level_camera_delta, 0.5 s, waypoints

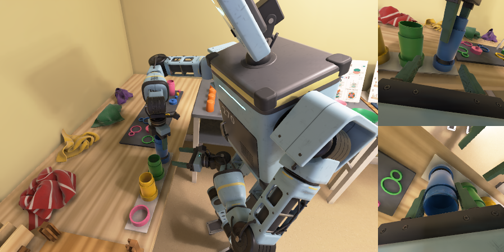R -128 605 644, 0 100 -1, 62 0 -78, 58. L -46 643 598, -93 17 32, 32 0 95, 80. Base. Camera 718, 0 61 79, 100 -1 0

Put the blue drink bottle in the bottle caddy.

R500510500501500500490 L501500499500500500500 B500500500
